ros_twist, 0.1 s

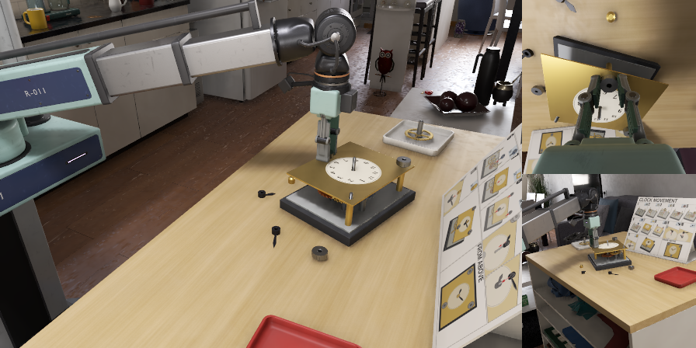R 721 288 100, 0 0 -100, 0 100 0, 25. Base. Camera 996 -444 489, -44 75 -50, 87 50 -1

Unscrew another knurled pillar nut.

twist: {linear: {x: 0.000, y: 0.000, z: 0.000}, angular: {x: 0.00, y: 0.00, z: 0.00}}
gripper: {position: 0.039}
cmd_vel: {linear: {x: 0.000, y: 0.000}, angular: {z: 0.00}}
